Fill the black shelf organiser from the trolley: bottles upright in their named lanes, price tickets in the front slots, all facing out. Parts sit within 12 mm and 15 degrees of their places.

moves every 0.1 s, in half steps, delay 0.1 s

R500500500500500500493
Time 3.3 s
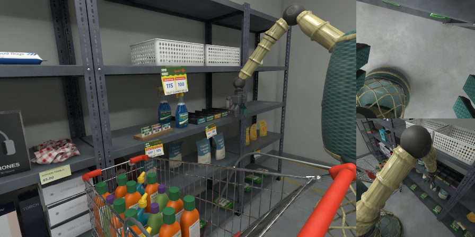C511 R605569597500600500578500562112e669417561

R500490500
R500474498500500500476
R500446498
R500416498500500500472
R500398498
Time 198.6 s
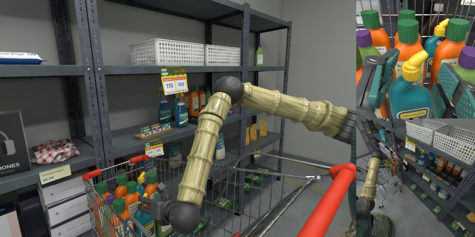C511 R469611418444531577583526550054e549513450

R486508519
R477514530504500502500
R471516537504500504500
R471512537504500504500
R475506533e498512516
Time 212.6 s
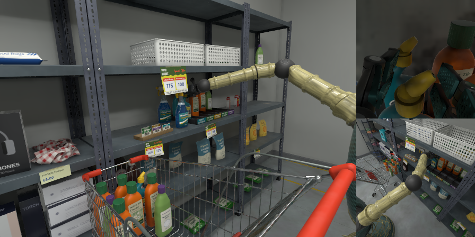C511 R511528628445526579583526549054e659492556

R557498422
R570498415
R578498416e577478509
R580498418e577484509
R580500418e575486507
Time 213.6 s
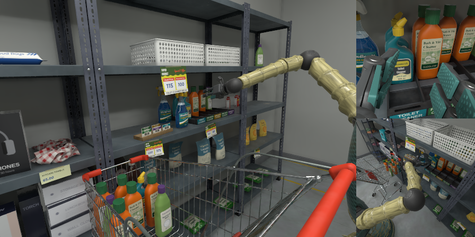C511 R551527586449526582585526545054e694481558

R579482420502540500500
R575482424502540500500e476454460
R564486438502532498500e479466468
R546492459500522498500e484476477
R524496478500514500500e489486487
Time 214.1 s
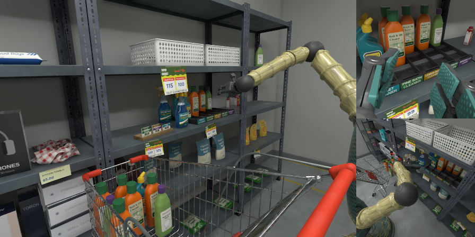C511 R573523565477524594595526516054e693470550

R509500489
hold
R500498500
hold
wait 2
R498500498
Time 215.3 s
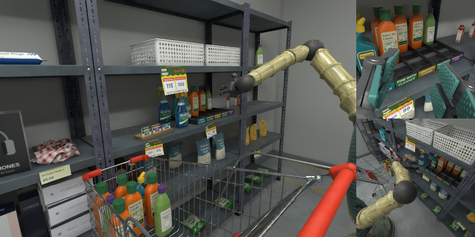C511 R575523563481524595596526512054e691468548

B500500507
B500500521
R496500496 B500500536
B500500549
B500500559
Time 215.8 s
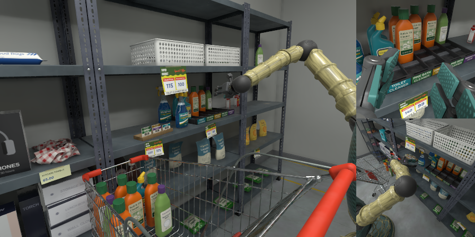C511 R562523553474524593595526520054e682468547

R498498496 B500500566
B500500570
B500500569
B500500564
B500500556
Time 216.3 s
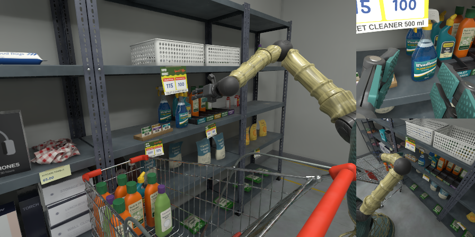C511 R525523513451524584587526543054e643468539

B500500545
R502500502 B500500532
B500500516
R504498504
R504498504
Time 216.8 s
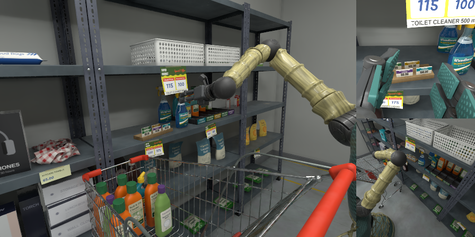C511 R512523491441524577581526553054e622468530

hold
hold
hold
hold
R491504487
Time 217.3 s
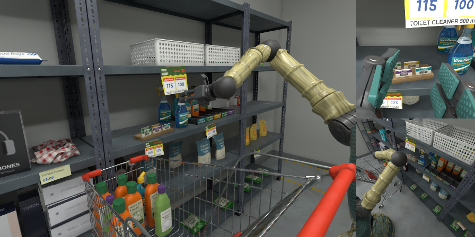C511 R512523492441524577580526554054e623468530

R477510468502498498500
R458520442503498494500
R444526421503496494500e425492429
R435530408503496494500e416500420
R430532404503496492500e415504412
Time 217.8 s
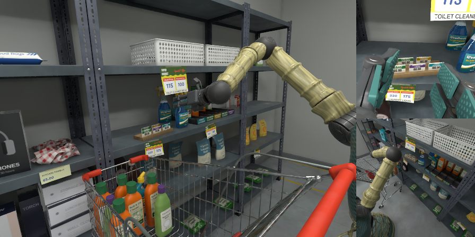C511 R502528478440525576580522556054e612466519

R428532402503494492500e419508409
R430532402503494492500e423514411
R430532402503494494500e427520411
R428534402503494494500e431524408
R428534402503494492500e437530410
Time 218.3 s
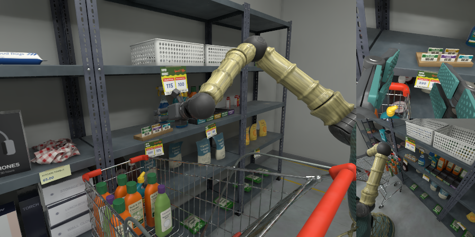C511 R482537451440527575580513559054e589470494

R430532404503494492503e441534411
R430530404503494494500e443538409
R428532402503492494500e447542409
R430538404503492494500e449550408
R435546408503494494500e453556410
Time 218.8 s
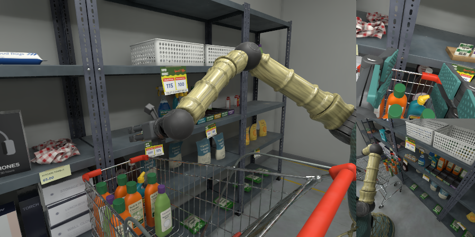C511 R462547424439530573578505563057e572480467

R444562415503494494500e456564416
R453580426504494496500e459570428
R471600449502496498500e463570447
R489614469e468568465
R500620484e474566476
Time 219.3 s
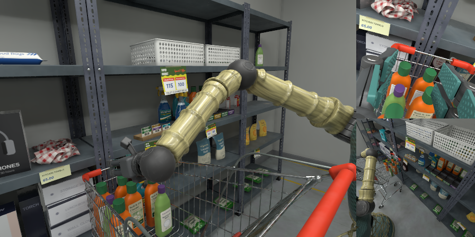C511 R450569405438531572576500565057e559498445

R505618491500498500500e474566482
R507608491e478560484
R507594493e483554486
R506568495e487542489
R504546498
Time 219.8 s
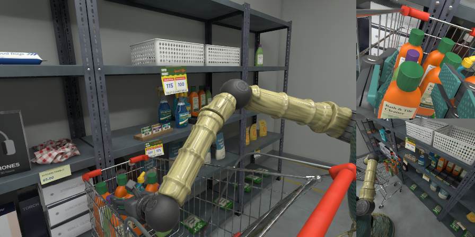C511 R452599402438531572575500566057e553516439

R504522498
hold
hold
hold
R491504509504500504500
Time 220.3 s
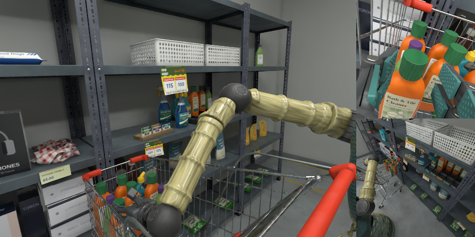C511 R452603402437531572575500566057e552520438

R482508518509500507500
R472514527511500509500
R467516535513500511500
R469512535511500511500
R473506531509498507500e492524505
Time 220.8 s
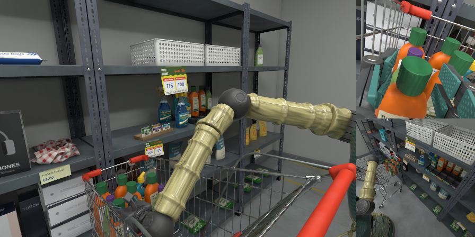C511 R446606408436521574576500565057e551524436

R478502524507498505500
R484502520504500504500
R491500511
hold
hold
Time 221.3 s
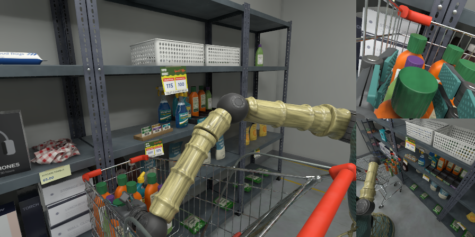C511 R441607414435514575575500566057e550528437

R500498500500500500460
R500498500500500500460
R500500500500500500460
R502500500500500500460
R502500500500500500490
R500500500500500500490
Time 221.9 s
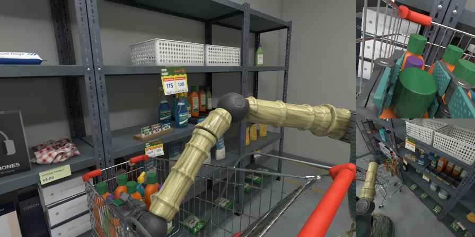C511 R441607414435514575575500566039e550528437

R500500500500500500490
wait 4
R502484502
R504464502
R504432504
R506408503e514440521
R502386502e518430524
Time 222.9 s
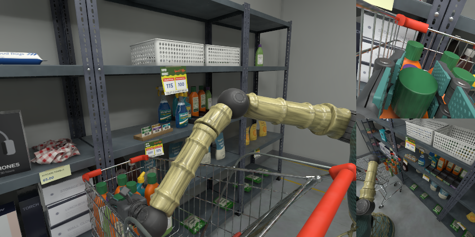C511 R441600414435514574575500566039e551522438

R500376502e524424518
R500370500e527424513
R502370500e529428513
R502368500e531430513
R500370500e531436511
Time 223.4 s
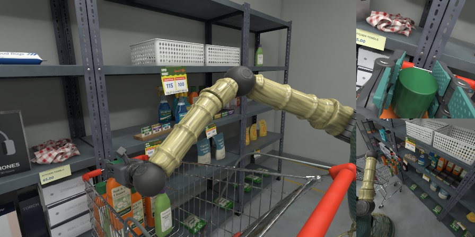C511 R442567415435514574575500566039e558502443

R500370498e531440507
R502370498e531442507
R504370502e533444509
R507372509500498502500e536444515
R525386528500494500500e546434542
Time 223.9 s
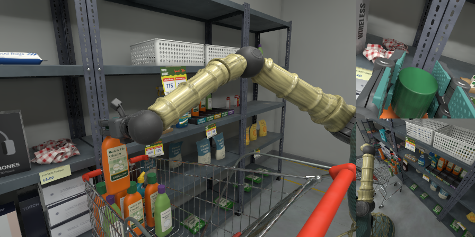C511 R442531415435514575575500566039e567485446

R549404550500490500500e557424573
R569436574500488500500e568424602
R581470589498486500500e574434619
R585490592500484500500e579446627
R587496590500484500500e580458625
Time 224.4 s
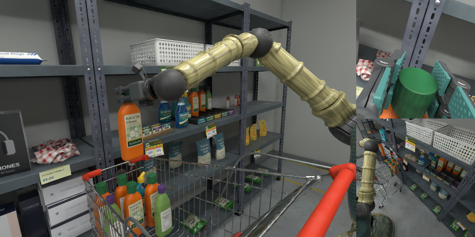C511 R456510430427514567568500573039e583466468

R587496592500484498500e585470626
R587496592500484498500e589480628
R587498594498484498500e593490628
R587498594498484500500e599502629
R589498592500484500500e605516629
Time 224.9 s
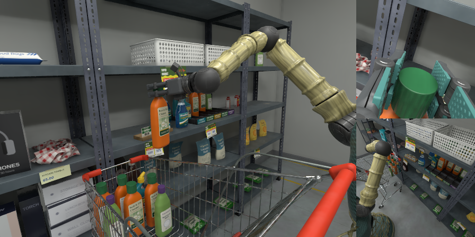C511 R478509453418513556556500583039e608458503

R587498590500484498500e609530628
R583496588500484498500
R576496581500486500500
R558498559500490500500e572566598
R536498535500494500500e536570577
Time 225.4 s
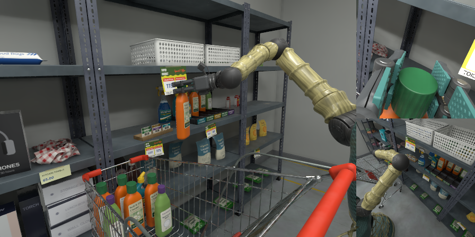C511 R503508480410514540541500591039e638468538

R513500515e514544541
Re501514512
hold
hold
hold
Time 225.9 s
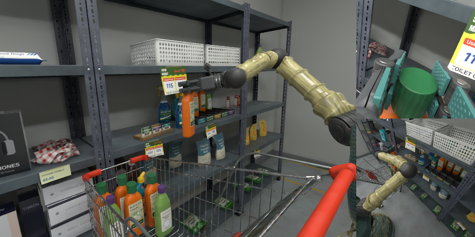C511 R508509485408514538538500592039e642477548

hold
B500500499
R502496498 B500500493
B500500482
B500500470
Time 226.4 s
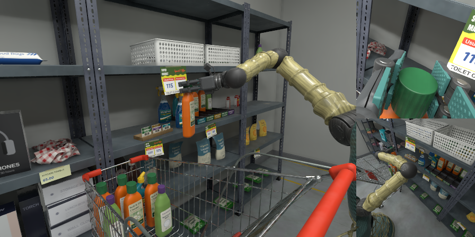C511 R508509485409514538539500592039e644477549

R504496504 B500500458
B500500449
R504496500 B500500441
B500500434
R504496498 B500500429
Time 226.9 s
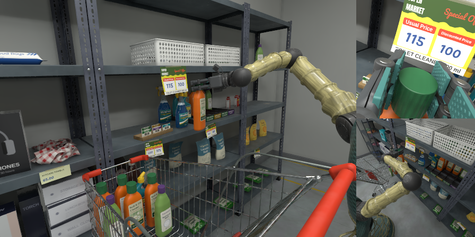C511 R527509517417514554554500584039e671478555

R504496500 B500500426
B500500424
B500500424
B500500426
B500500430
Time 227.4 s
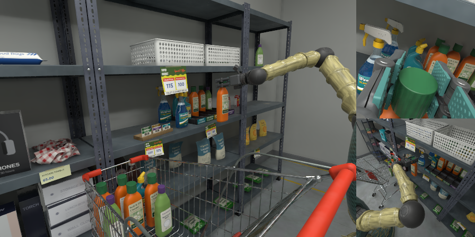C511 R569509560435514575576500565039e718478555

B500500437
R498496496 B500500444
B500500453
B500500462
R496498496 B500500473
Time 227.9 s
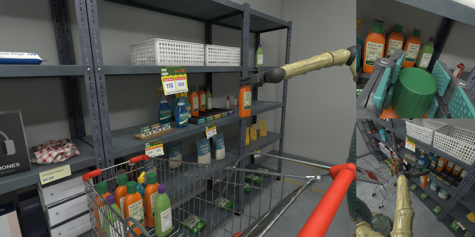C511 R611508584454514588589500546039e755478546

R496498496 B500500485
R493498495498500500500
hold
hold
hold
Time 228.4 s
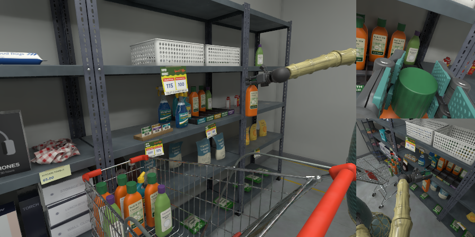C511 R621509588459514590591500541039e762477542

hold
hold
hold
R487496511e491514515
R473496529e479528530
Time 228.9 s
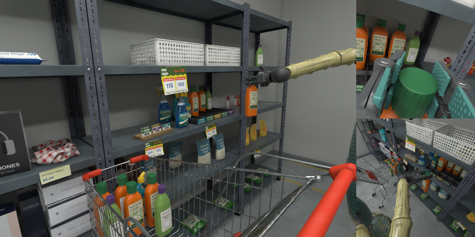C511 R620508588459514590591500542039e762478542

R451500557502498500500e463520530
R433498579504492502500
R416498584506478503500
R410500585509464505500
R410504587509460505500
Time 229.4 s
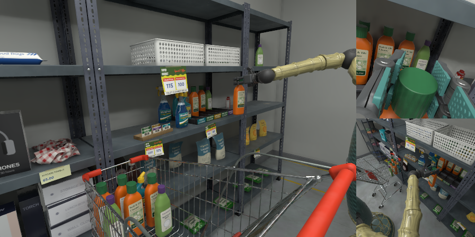C511 R602508607450511586586500551039e751483550

R410504589509462505500
R410500585506474503500
R412496583502488502500
R421496574
R430494565e414500508
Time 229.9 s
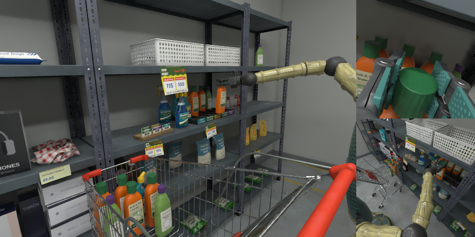C511 R577510632431506572572500569039e735491559

R441494556e422500506
R445494550e428504503
R446494547502500500500e430506503
R447494549e426510501
R443494554e420512500
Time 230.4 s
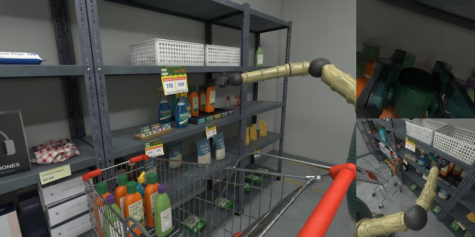C511 R561510648431506572572500569039e713493561

R441496556e413516496
R452494545e427514495
R466494527e449512495
R485490511e474504497
Re492500499
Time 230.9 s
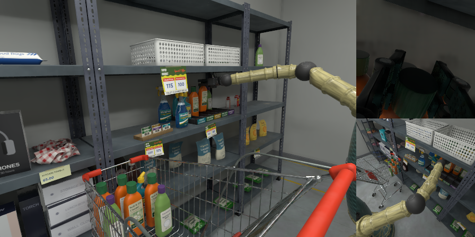C511 R548510660431506572572500569039e693497560

hold
hold
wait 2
R502494496
R504494496
hold
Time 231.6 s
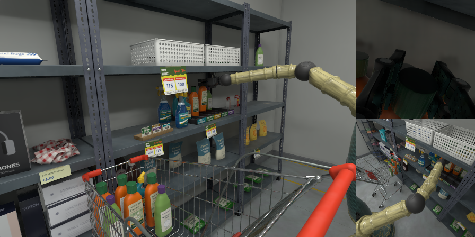C511 R548510660431506572572500569039e693497560

hold
R500494498
hold
R500498498
R498502500
R496504502498500498500
R496504500
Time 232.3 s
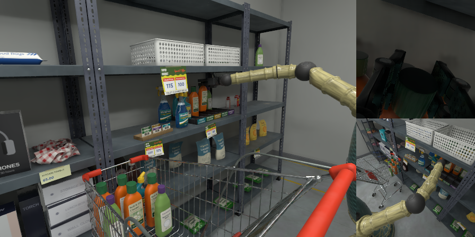C511 R549510661431506572572500569039e693497560

R496504498498500498500
R496506500
R496506502498500498500
R496506502
R498504500500500498500
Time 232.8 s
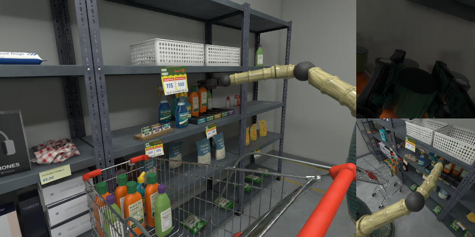C511 R547513662431509572572500569039e690497559

R496504500498500498500
R496504500498500498500
R496506498498500496500
R498506500e485490491
R498504500498500498500
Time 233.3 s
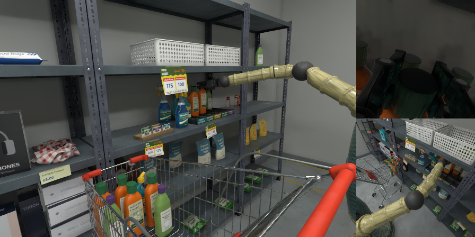C511 R546515663431511572572500569039e687496558

R496506502
R496504500
R498506498500500498500
R500506496
R500506496
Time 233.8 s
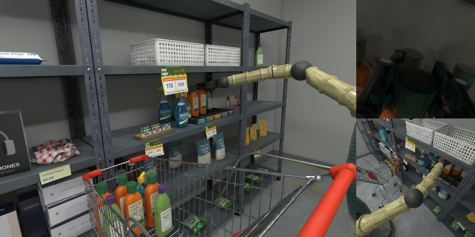C511 R545519664431513571572500569039e685496557

R500508498
R500508498
R500504498
R500496498
hold
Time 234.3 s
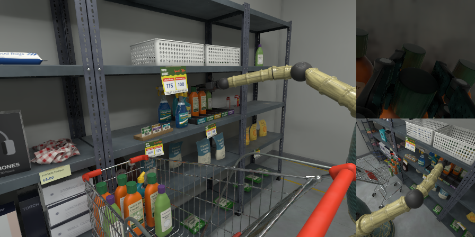C511 R545520664431513571572500569039e685498558

R502496498
hold
hold
hold
R500498498500500500518
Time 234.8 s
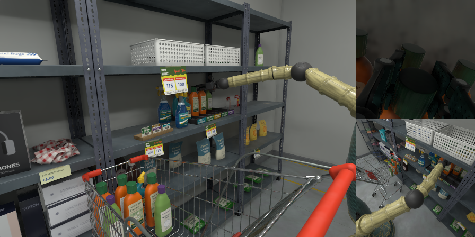C511 R545520664431513571572500569039e685497558

hold
hold
R500500498
R503500494
R515500485
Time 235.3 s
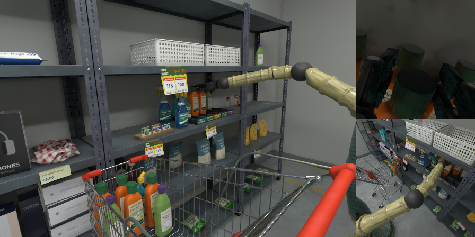C511 R546520664431513571572500569057e686497558

R529498469
R547500447498500500500
R562500430e593470503
R571498421500500498500e602470498
R576500416500500498500e606478498
